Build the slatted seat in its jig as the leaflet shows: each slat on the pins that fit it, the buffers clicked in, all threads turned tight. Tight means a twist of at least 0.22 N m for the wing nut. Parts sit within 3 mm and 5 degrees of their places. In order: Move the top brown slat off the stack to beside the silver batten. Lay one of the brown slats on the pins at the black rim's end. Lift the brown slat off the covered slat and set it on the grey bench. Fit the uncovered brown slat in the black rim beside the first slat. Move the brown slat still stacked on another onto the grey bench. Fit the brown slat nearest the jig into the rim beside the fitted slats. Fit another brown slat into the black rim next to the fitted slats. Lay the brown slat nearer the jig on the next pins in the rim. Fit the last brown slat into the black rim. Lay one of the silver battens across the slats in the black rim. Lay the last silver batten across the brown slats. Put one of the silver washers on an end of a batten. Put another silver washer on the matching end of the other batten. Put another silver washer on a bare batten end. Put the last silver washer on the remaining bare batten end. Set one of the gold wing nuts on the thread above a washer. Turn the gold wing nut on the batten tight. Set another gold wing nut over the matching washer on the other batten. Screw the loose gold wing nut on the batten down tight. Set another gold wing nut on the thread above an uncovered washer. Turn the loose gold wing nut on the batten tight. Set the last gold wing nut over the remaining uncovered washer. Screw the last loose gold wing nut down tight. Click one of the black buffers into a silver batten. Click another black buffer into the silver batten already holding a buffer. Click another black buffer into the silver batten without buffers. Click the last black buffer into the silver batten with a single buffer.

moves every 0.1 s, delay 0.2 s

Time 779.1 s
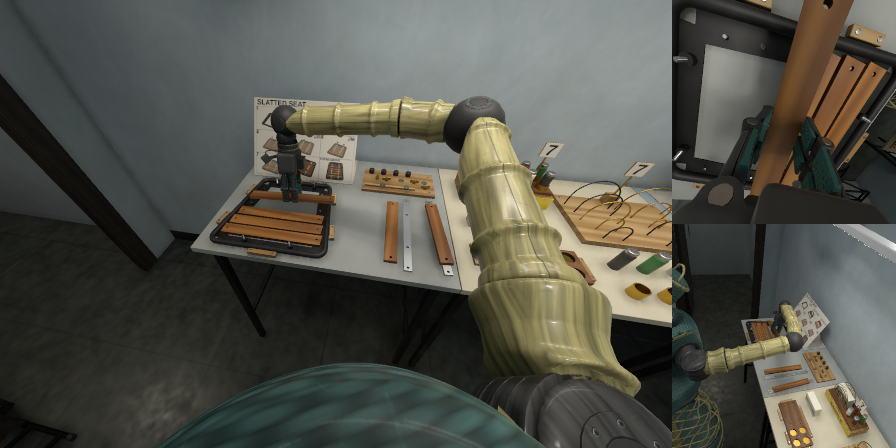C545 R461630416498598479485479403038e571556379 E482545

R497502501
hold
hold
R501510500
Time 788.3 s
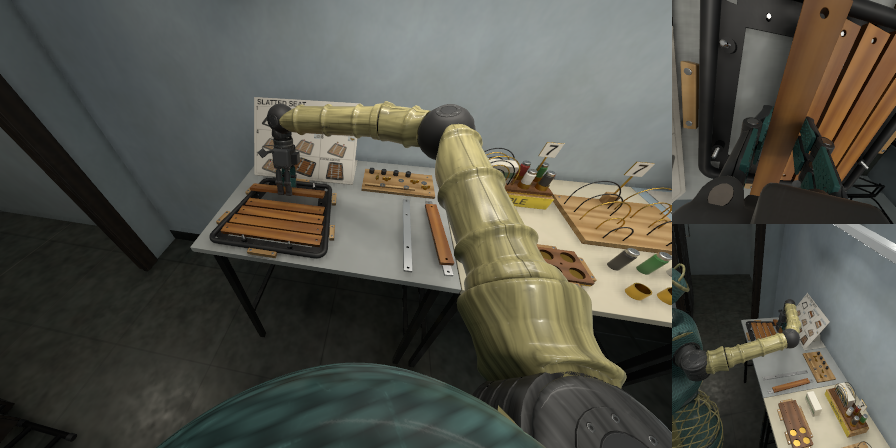C545 R456633430497598480482480404038e561560380 E482545

R500509500
R501518500
R501518500
R500512500
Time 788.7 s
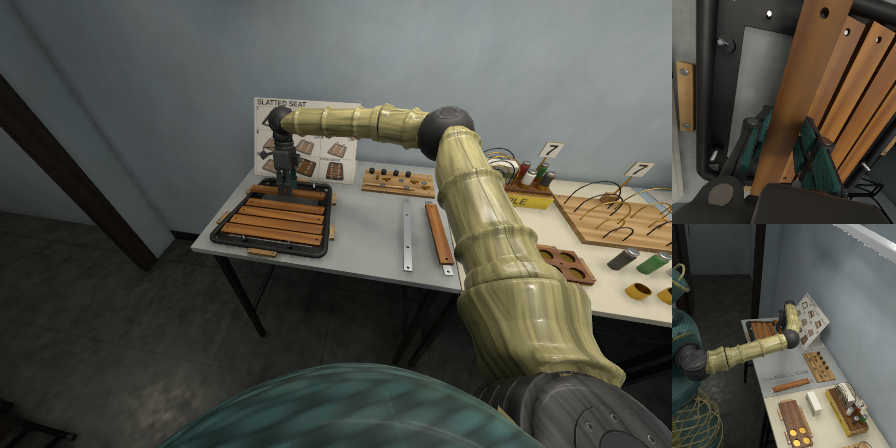C545 R456636430496598480482479404038e561561381 E482545

R499507499
R499504499
R500502500
hold
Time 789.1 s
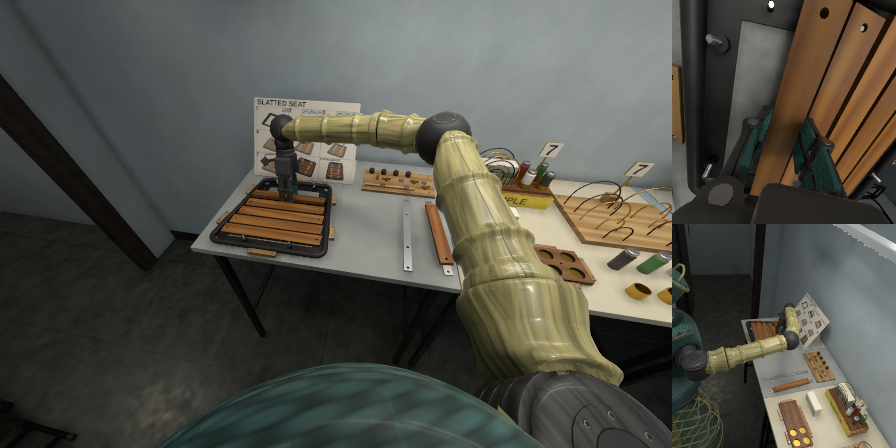C545 R456641430496598480482479404038e561564381 E482545

hold
R500500499500500500510
R500500499500500500508
hold
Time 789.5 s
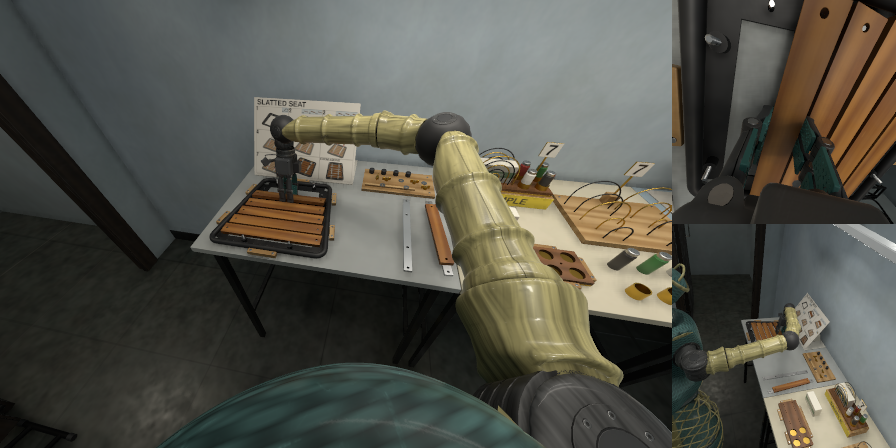C545 R456641430496598479482479404039e561565381 E482545

hold
R500499500
R500494500
R500488500
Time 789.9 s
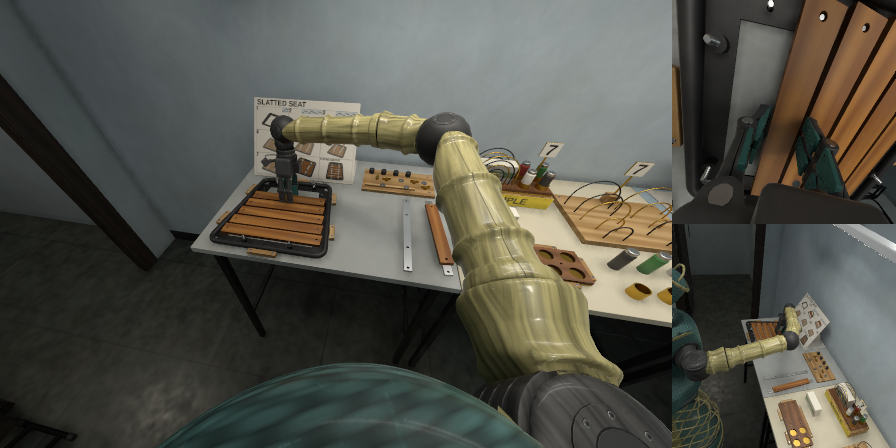C545 R456642430496598479482479404046e561565381 E482545

R501478499
R507471497501499500500
R527474490502491500500
R549484483502481500500
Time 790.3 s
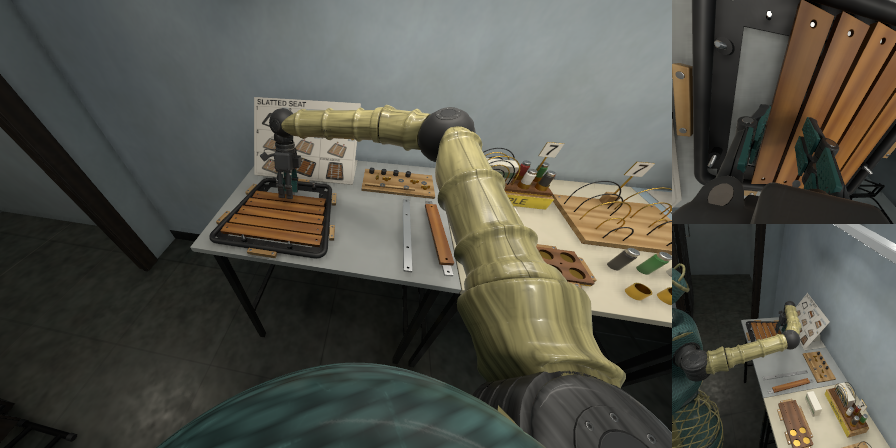C545 R457635429496598480482479404046e562562380 E482545

R561493480502476500500
R564498479502474500500
R563500477502474500500
R564500477503474500500e561503479
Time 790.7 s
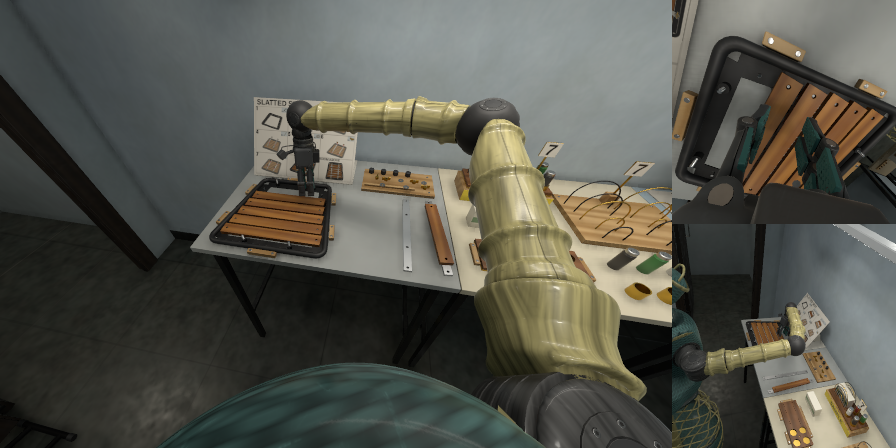C545 R478629423501599483510483402046e580556377 E482545

R564501478503474500500
R564501478502473501500
R564500478502473501500
R564500478502474501500
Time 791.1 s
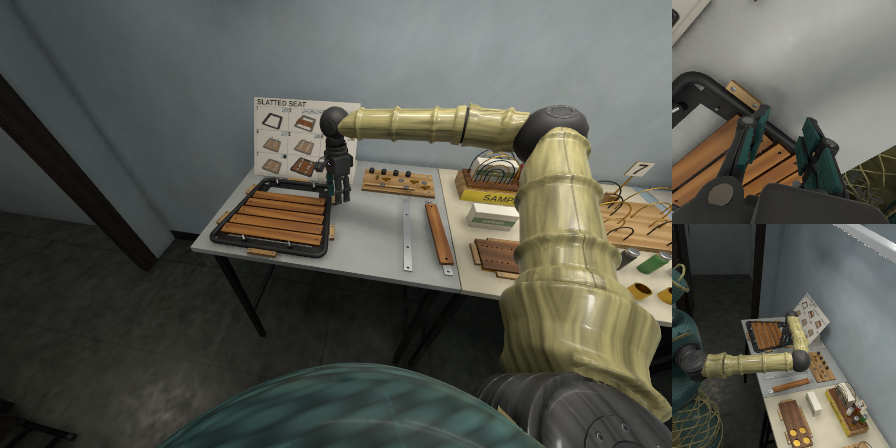C545 R506629413505599490547489413046e607556367 E482545

R563500478501474501500
R563500478501474502500e557514455
R563501477501474502500e555516451
R563501477501474502500e551517448
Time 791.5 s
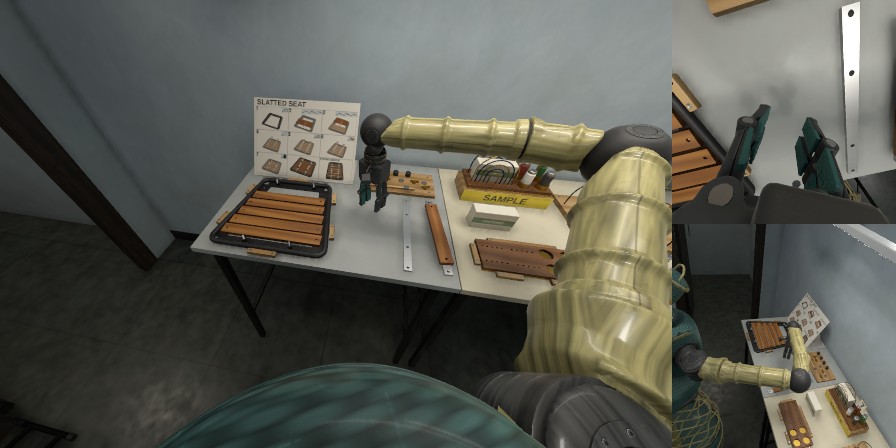C545 R534628404505600496578493437046e633559351 E482545

R562500478501474502500
R562501478501474502500
R557505480500479502500
R550509482500485501500
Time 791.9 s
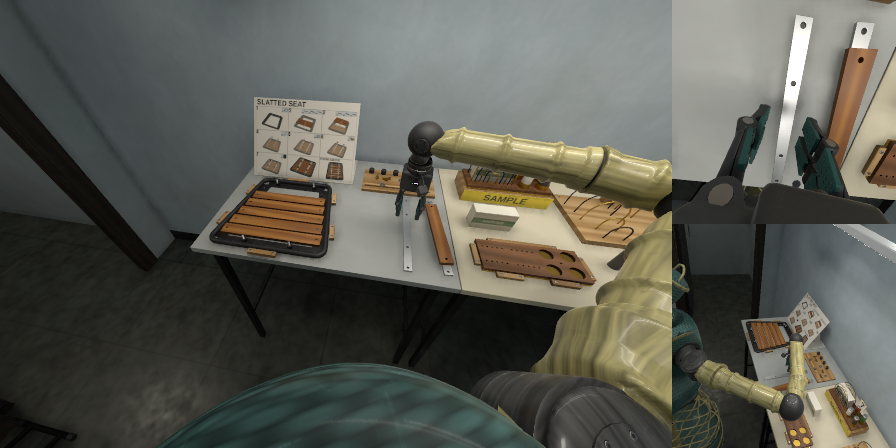C545 R561629394502600500596498472046e656566328 E482545

R537511487500492500500
R525511491
R513507495
hold
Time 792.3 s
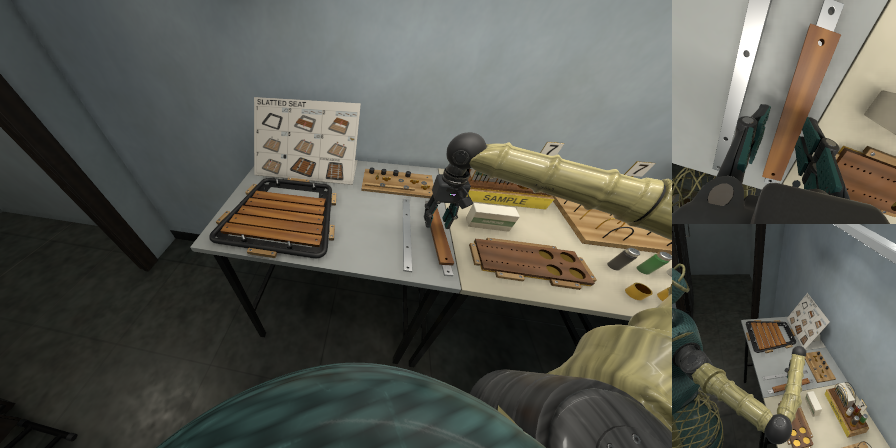C545 R581633387500600501600500491046e669574307 E482545

hold
hold
hold
R499499500
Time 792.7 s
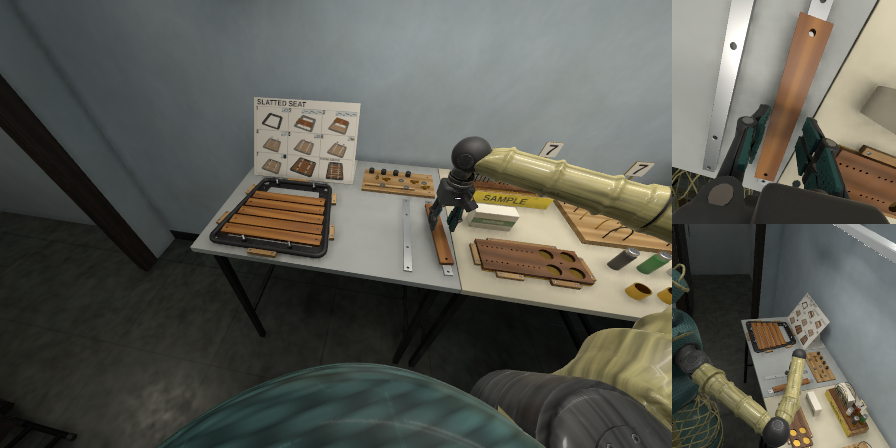C545 R583634387500600500600500491046e671575303 E482545

R498499500
hold
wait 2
R499510500
R499519500
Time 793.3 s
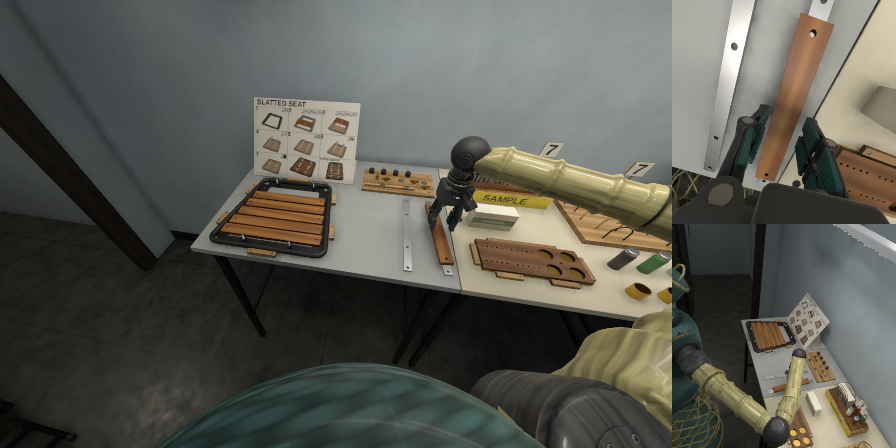C545 R583634387500600500600500491046e671575304 E482545

R500518499
R500512499
hold
R499501500
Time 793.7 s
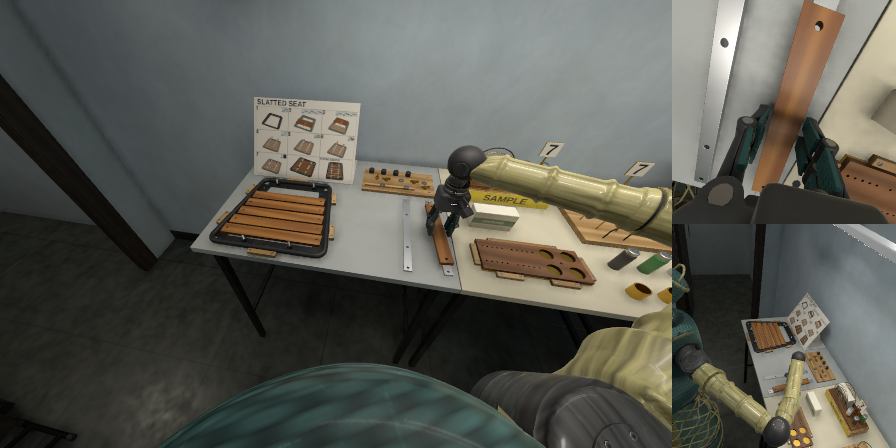C545 R583641386500600500600500491046e671575304 E482545

R500500500500500500460
R500499499500500500460
R499499499500500500460
hold
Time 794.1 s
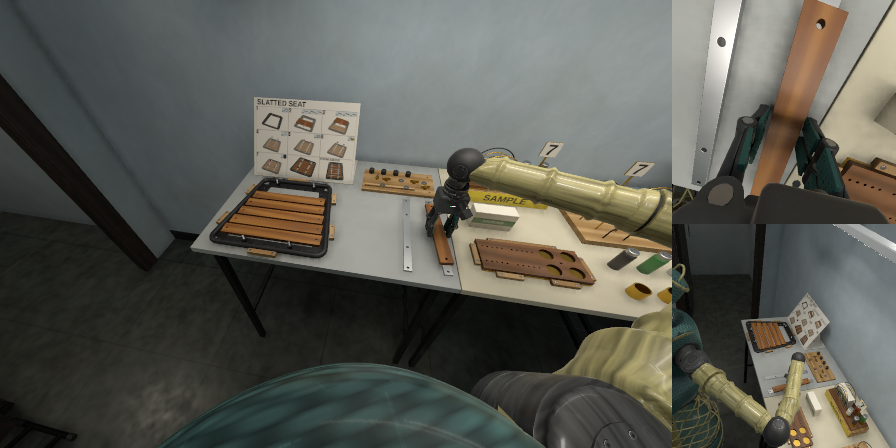C545 R583642387500600500600500491046e671576304 E482545

hold
R500499500500500500461
hold
hold
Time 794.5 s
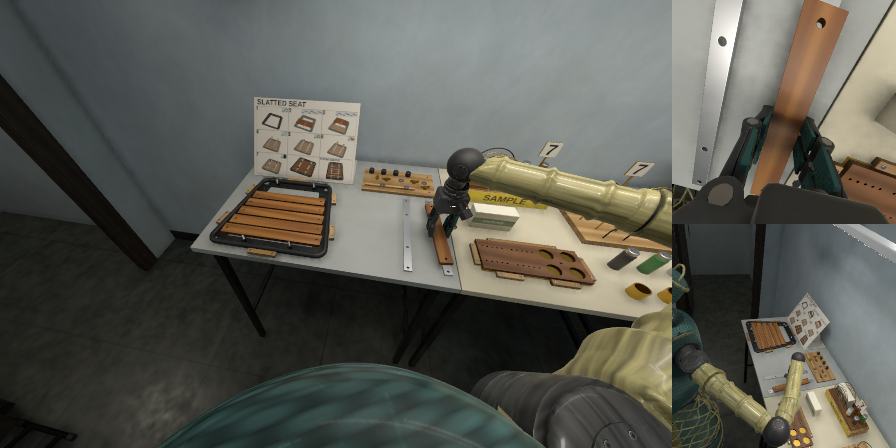C545 R583641387500600500600500491038e671576304 E482545

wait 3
R499495500
R499489500
R499480499
R496473501
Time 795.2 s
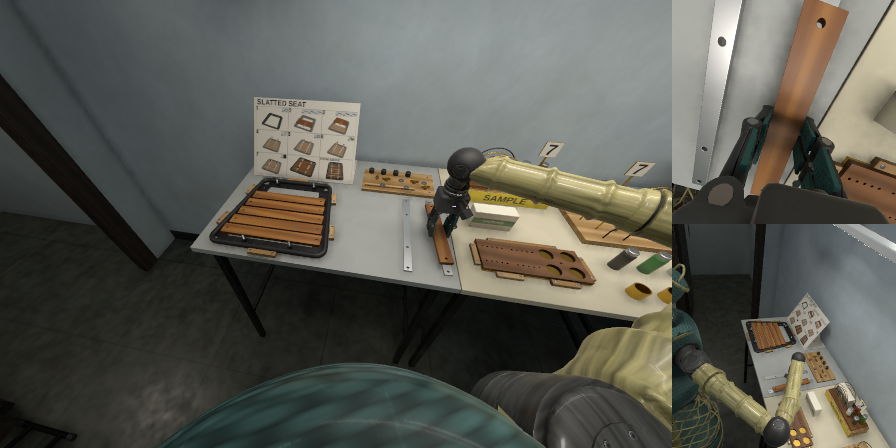C545 R583641387500600500600500491038e671576304 E482545

R481473508499506499500
R463477517499514498500
R449487523499519497500
R443495524499522497500e464483557
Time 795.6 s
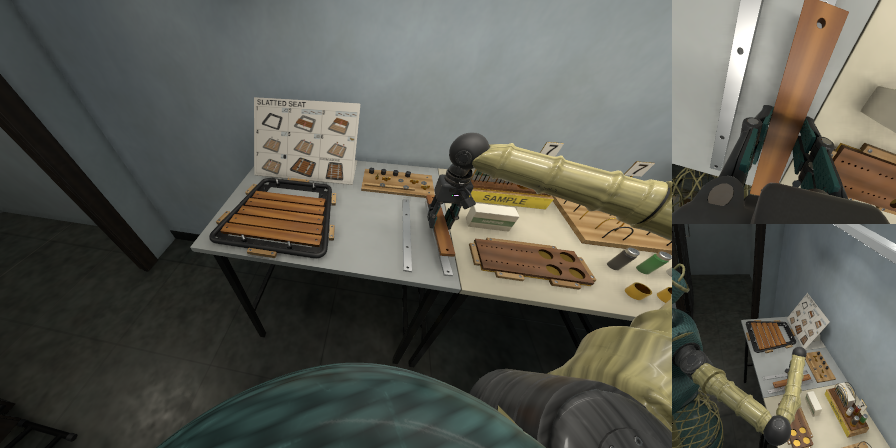C545 R579631388500600500599500487038e669573308 E482545

R442499524500524497500e459486556
R443501524500524498500
R442500525499524498500
R442499525499524498500
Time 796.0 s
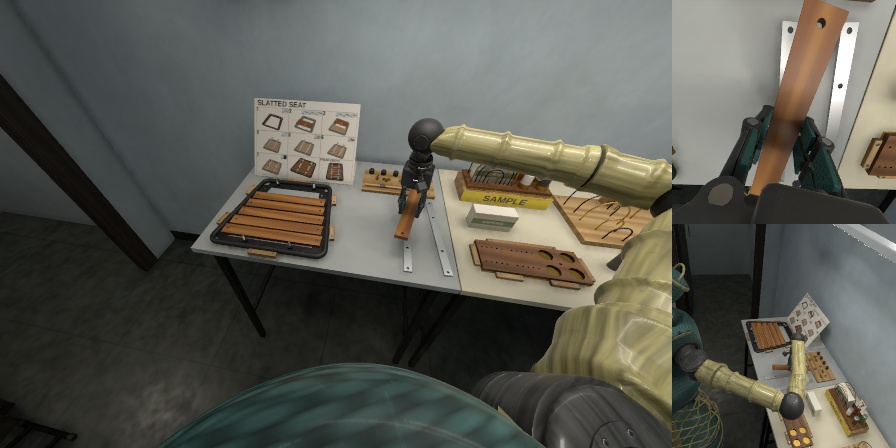C545 R557628398505600497590494456038e654566332 E482545

R442499525499524498500
R442499525498524499500
R443499525498523499500e446495536
R442500525498523499500e446497532
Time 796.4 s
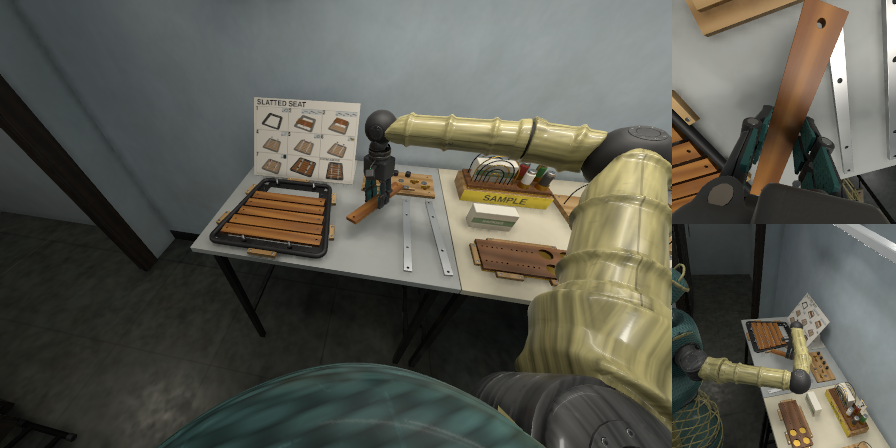C545 R531628409507600493568490427038e631559353 E482545

R442500525499524499500e445498529
R442499525498524499500e444500526
R443499525498524500500
R443501525498524500500
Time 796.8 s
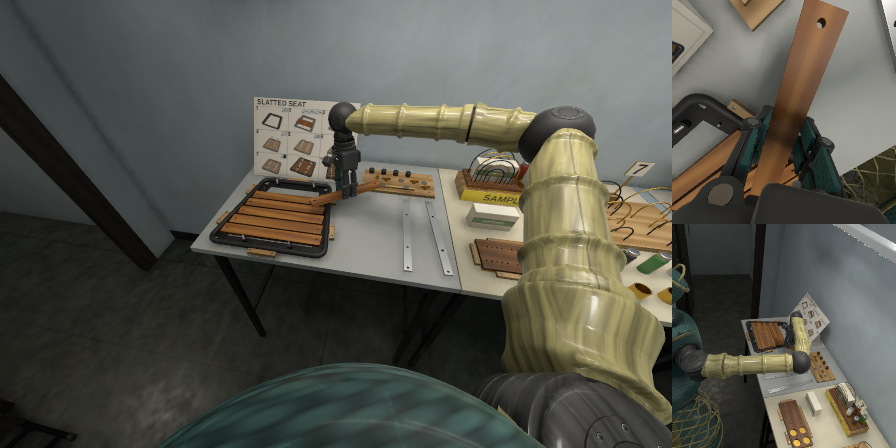C545 R506628420505599487537486408038e606557368 E482545

R443500526498524500500
R444501525498523500500
R449506523499518500500
R456510520500512501500
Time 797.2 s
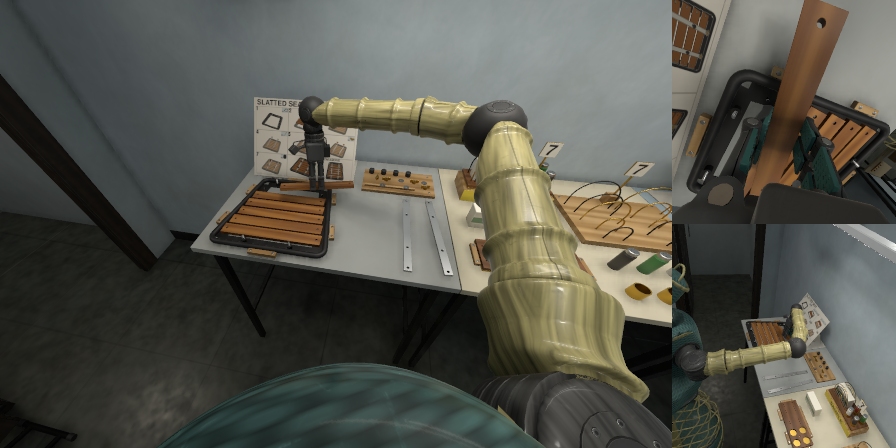C545 R480628431501598481502481402038e581557377 E482545

R468511515501506501500
R479511510
R490506506
hold
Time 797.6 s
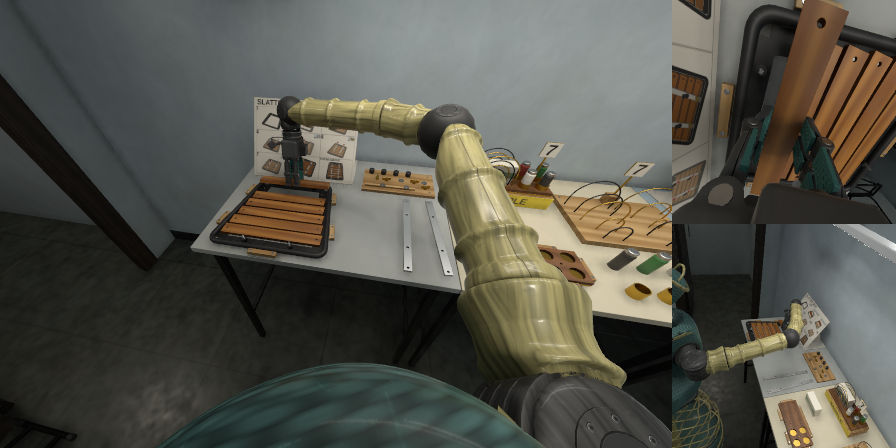C545 R461631439497598479483479404038e560561380 E482545

hold
hold
hold
hold
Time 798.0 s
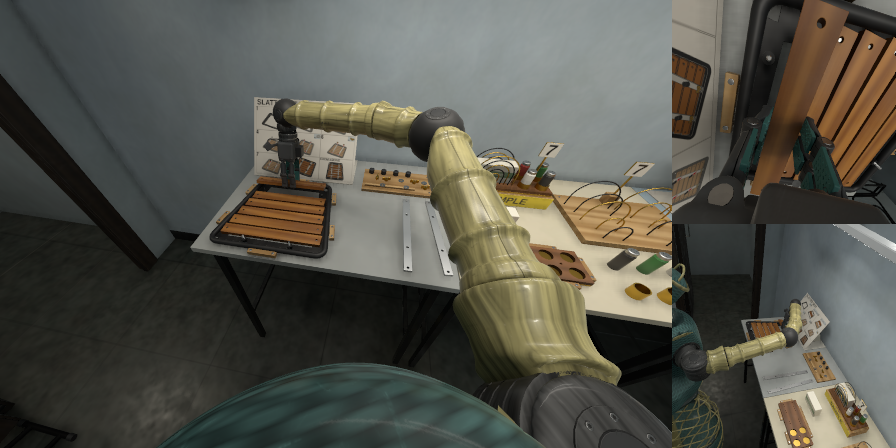C545 R458633441496598480483479404038e556562381 E482545

R501500500
hold
hold
hold
R500509499
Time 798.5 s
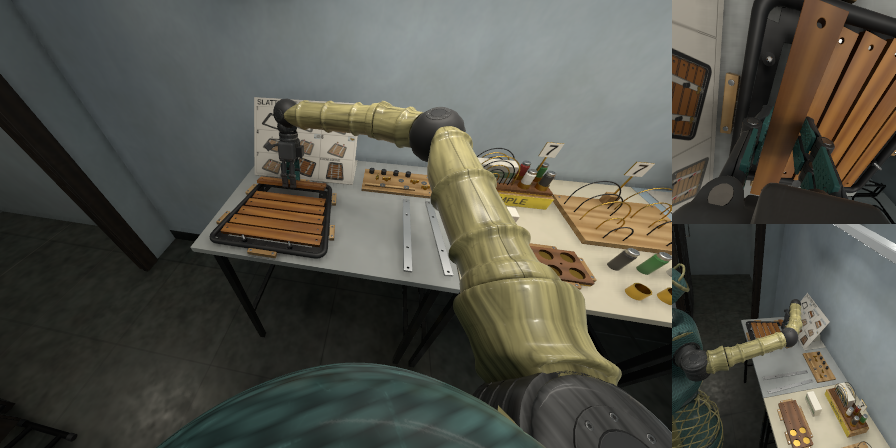C545 R458633441496598480483479404038e557562381 E482545

R500519500500501500500
R500519500
R500512500
R500506499
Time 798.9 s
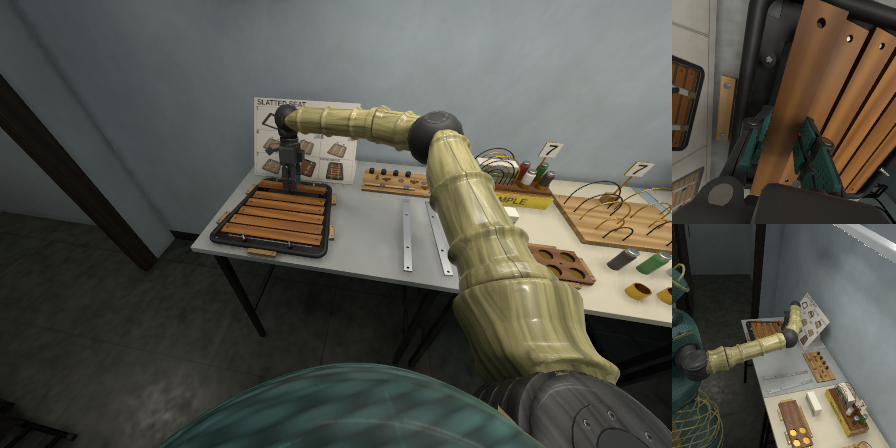C545 R459638441496598480482479404038e557564381 E482545

R500504499
R500503500
hold
hold
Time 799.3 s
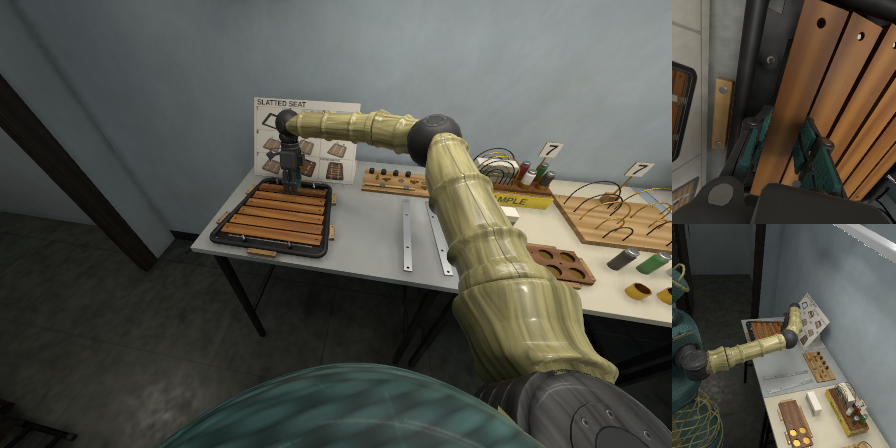C545 R459641441496598480482479404038e556566381 E482545

R500500500500500500510
R500500500500500500508
hold
hold
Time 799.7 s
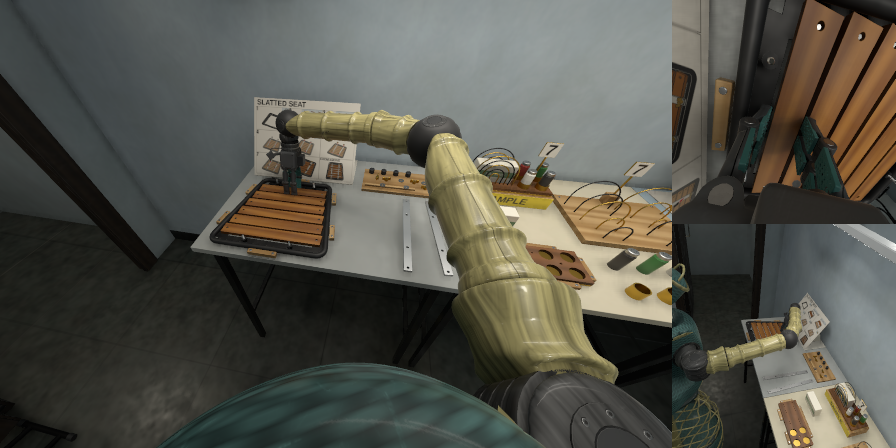C545 R459642441496598479482479404047e556566381 E482545

hold
R499495499
R500489499
R501479499
R505472498500498500497
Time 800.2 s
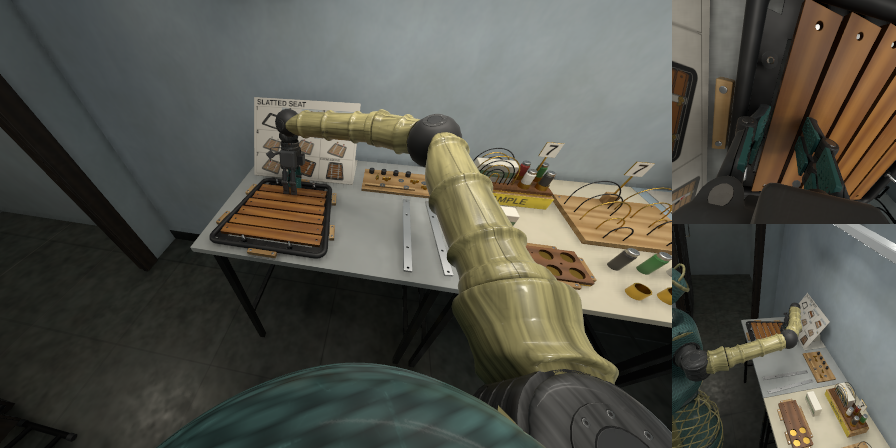C545 R459640441496598480482479404046e556566381 E482545

R522474488501490500500
R542482478502481500500
R554490473503475500500
R557497471503473500497e561496488
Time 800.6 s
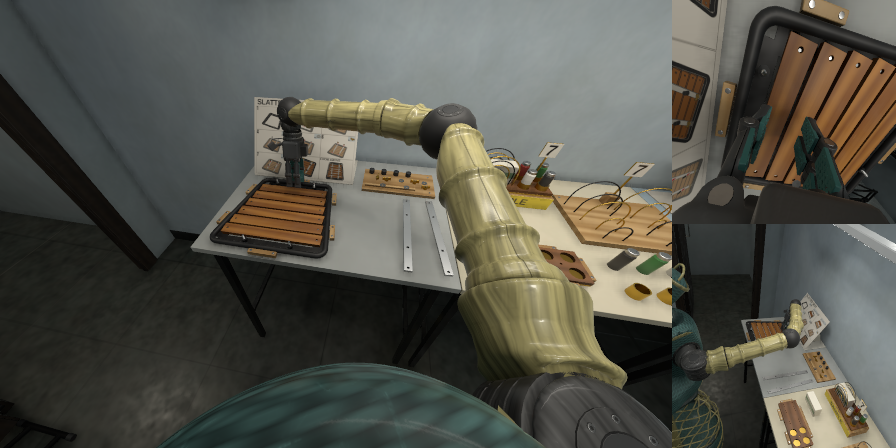C545 R466630437498598481492481402043e562560380 E482545

R557500470503472500500
R558501470503471501500
R558500470503471501500
R558500470502471501496
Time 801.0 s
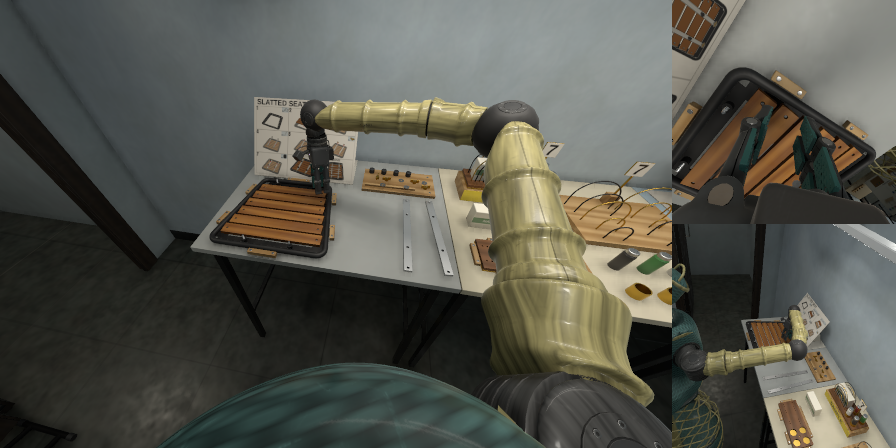C545 R490629425504599487532487406040e589557375 E482545

R557500470502471501500
R557500470502472502500e559508467
R557500470501472502500e561512462
R557501470501471502495
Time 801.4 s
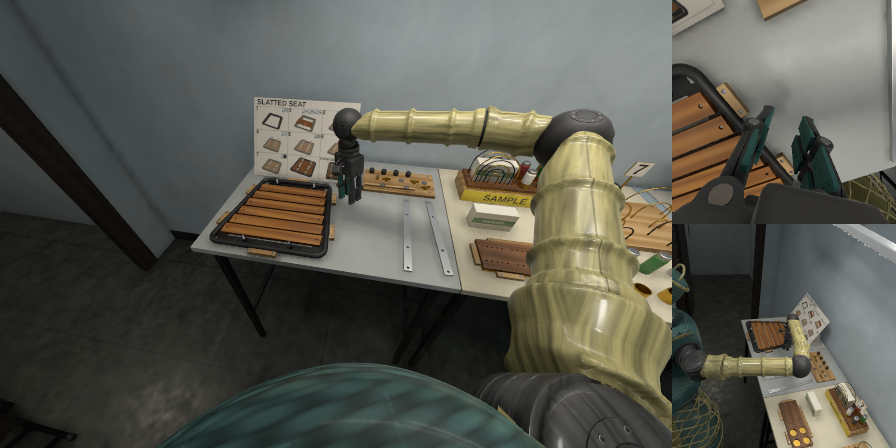C545 R515629412506600495569493428036e616557363 E482545

R557501469501471503500
R556501470501472503500
R551506473500478502500
R544511477500485501500
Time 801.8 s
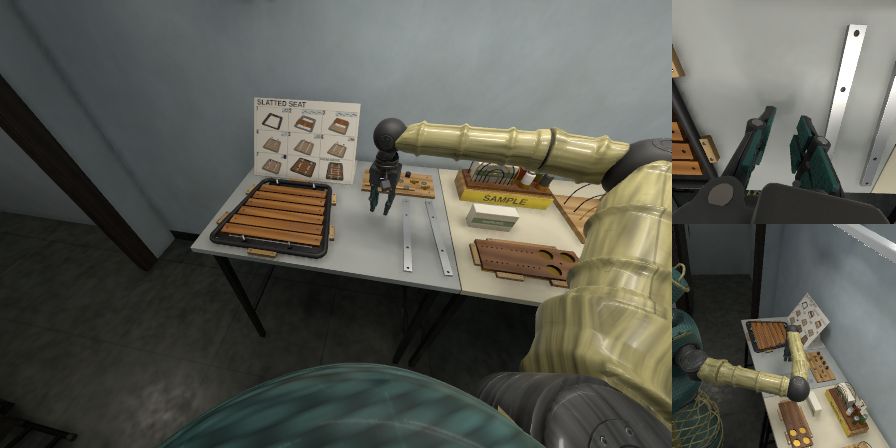C545 R540629399502600500593498463031e641562345 E482545

R533513482499492500500
R522511487499497500500
R511507493
R504502498
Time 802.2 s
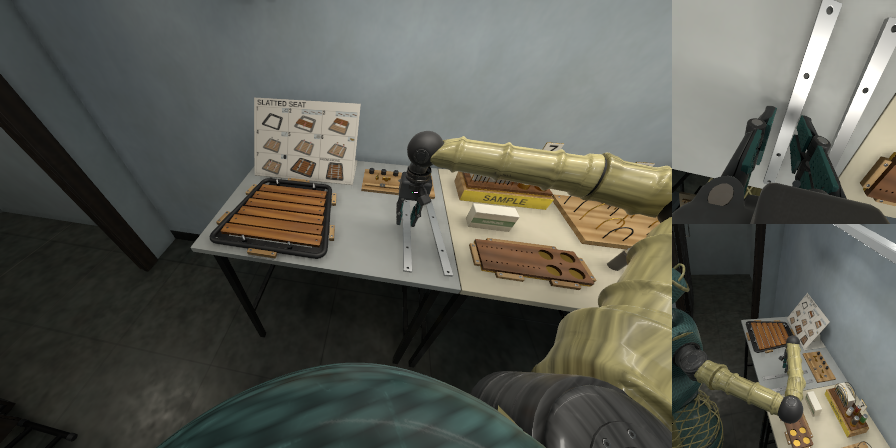C545 R557633391500600500598500482031e658568326 E482545

hold
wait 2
R499500500
R498500500
hold
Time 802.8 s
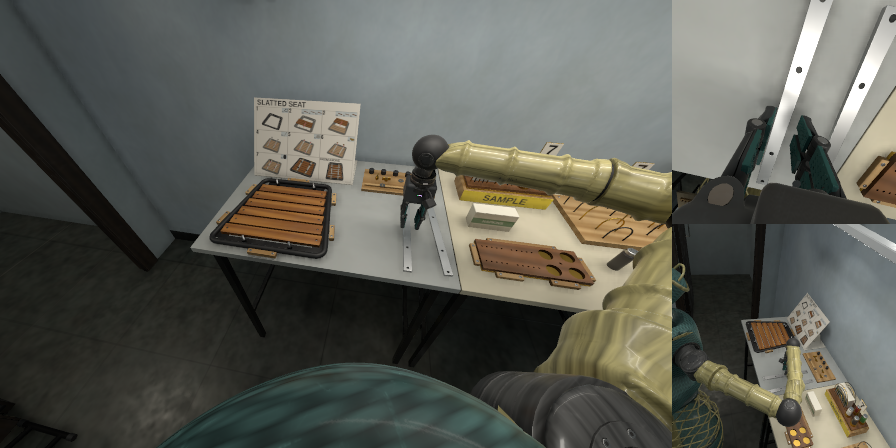C545 R559635390500600500598500482031e660569323 E482545

R498500499
hold
hold
R500499500
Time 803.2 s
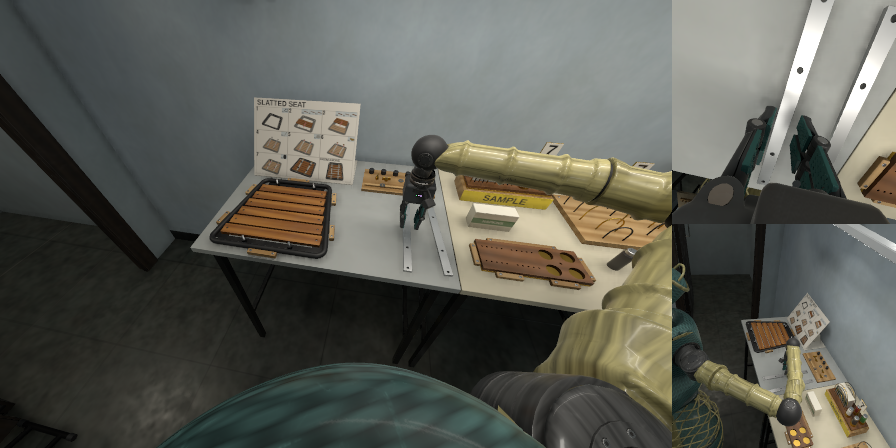C545 R559635390500600500598500482031e660569324 E482545

R500503500
R500511500
R499515500
R499515500
R500512499
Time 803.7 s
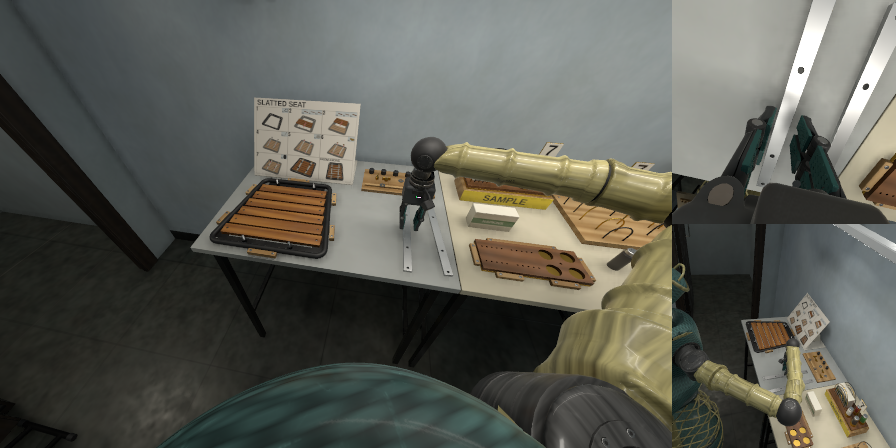C545 R559637390500600500598500482031e660569324 E482545

R500511499
R499508499
hold
hold
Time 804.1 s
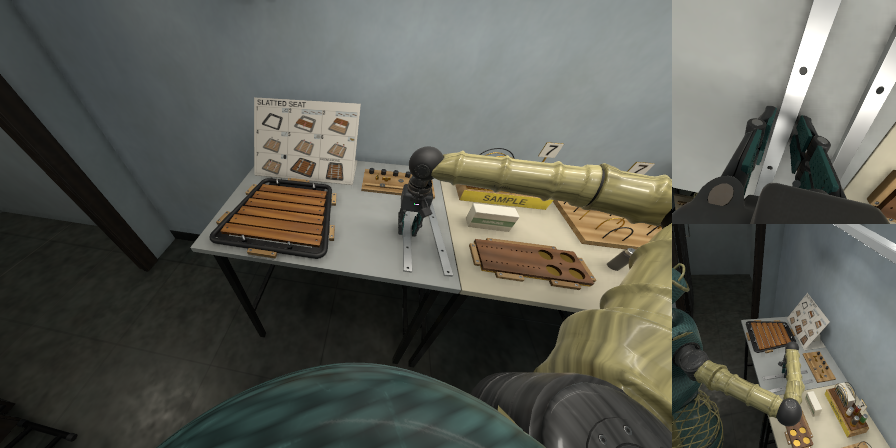C545 R559643390500600500598500482031e659570324 E482545

R500500500500500500469
hold
hold
hold
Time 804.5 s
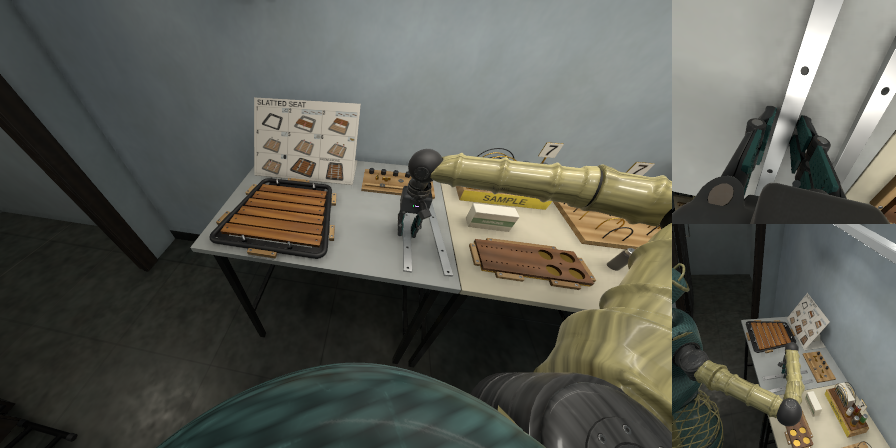C545 R559644390500600500598500482027e659570325 E482545

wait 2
R499495500
R499488500
R499478500
R496470500e500497500
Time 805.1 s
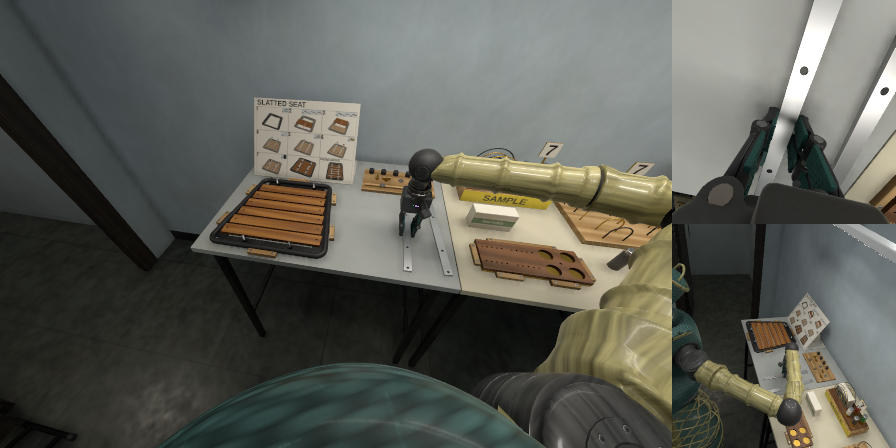C545 R559643390500600500598500482024e659570324 E482545

R479470504e488493516
R459475508
R444485512
R438495512
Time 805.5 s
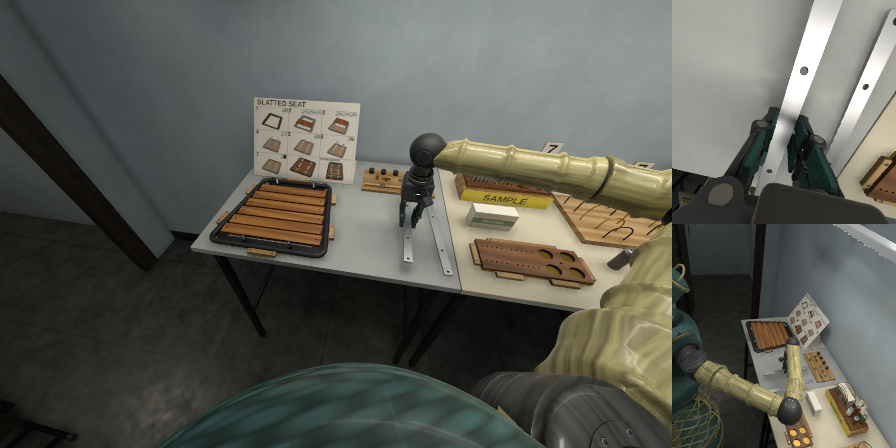C545 R555632391500600500598500482024e657568327 E482545

R436499513501500500500
R436500513e451490543
R435500513e447493541
R435499513e445494538
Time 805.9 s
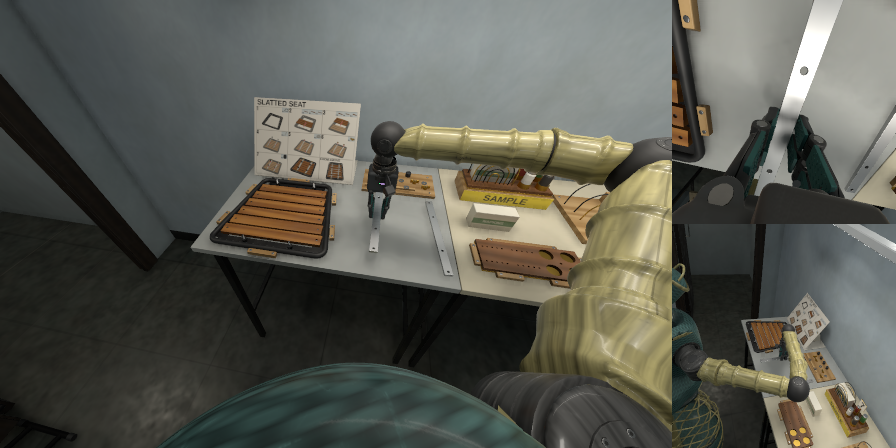C545 R530629396501600500598499482024e639561347 E482545

R435499513e445494534
R435499513e443496531
R436499514
R436500513
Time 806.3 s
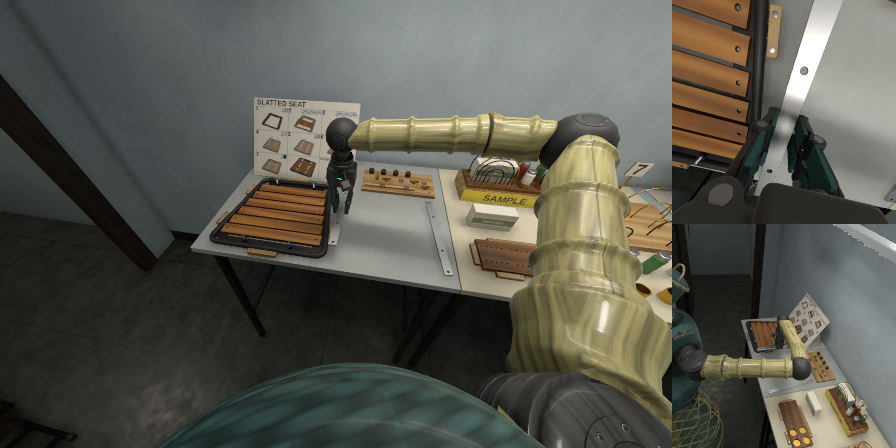C545 R502629401501600500598499482024e615558364 E482545

R436500513
R436499514
R436499514e440502514
R437500513e440505511
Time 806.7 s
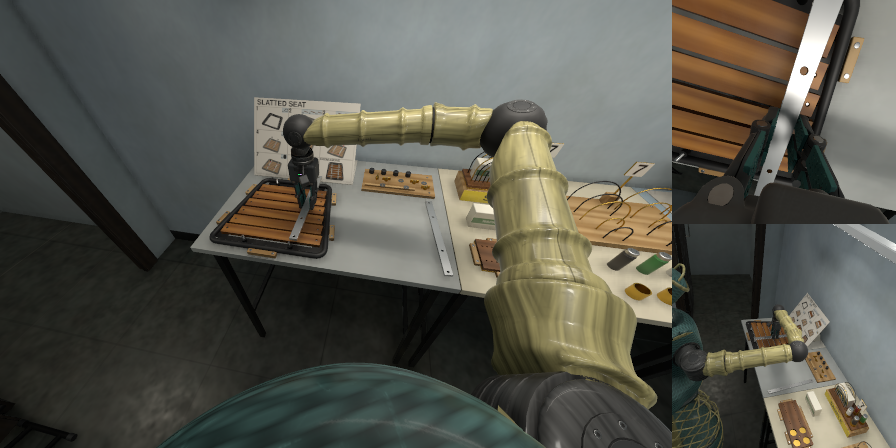C545 R473629407501600499598499482024e588556375 E482545

R442505512e443507508
R450510511
R463512509
R476511506
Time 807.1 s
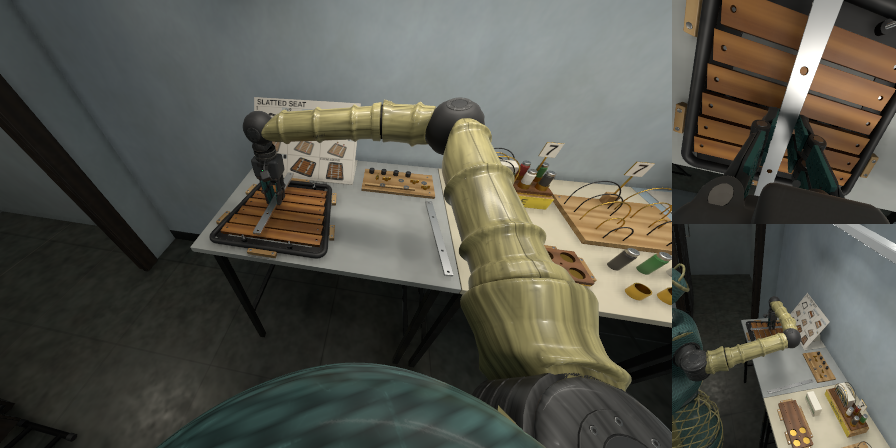C545 R446630413501600499598499482024e561558380 E482545

R488506504
hold
hold
hold
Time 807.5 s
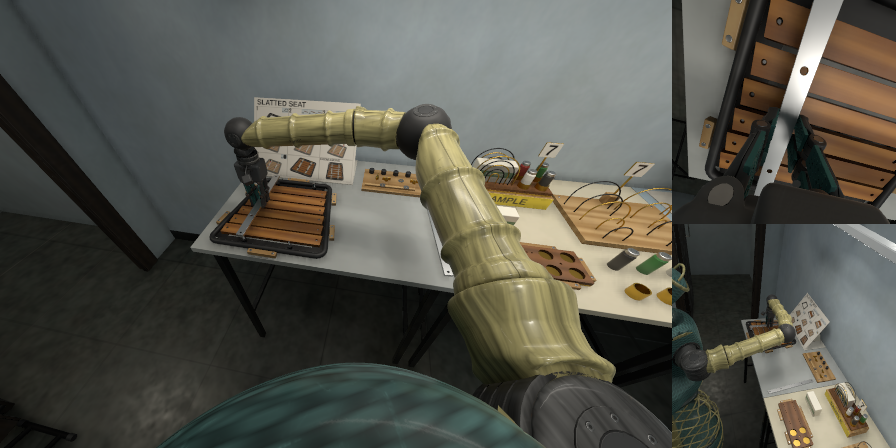C545 R434634415501600500598499482024e549560381 E482545

hold
hold
R501499500
hold
R501499500
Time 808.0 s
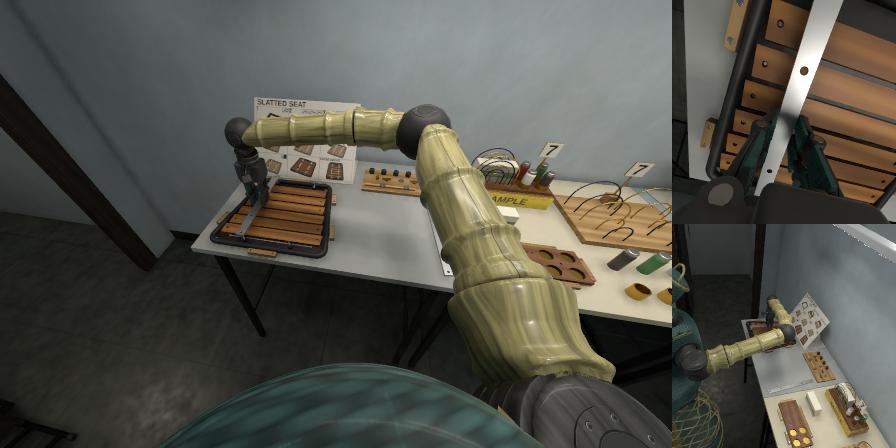C545 R434634415500600500598500482024e549561381 E482545

R501499500
hold
hold
R499504499
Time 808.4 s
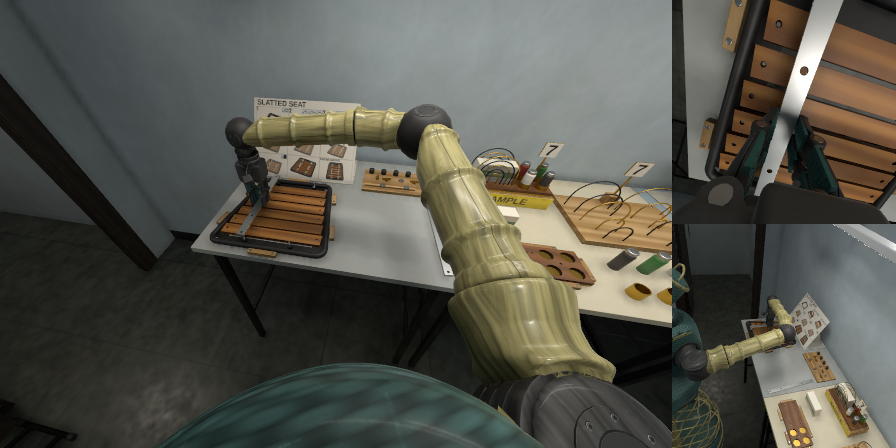C545 R435634416500600500598500482024e549560381 E482545

R500509499
R500511500
R500509500
R500507499
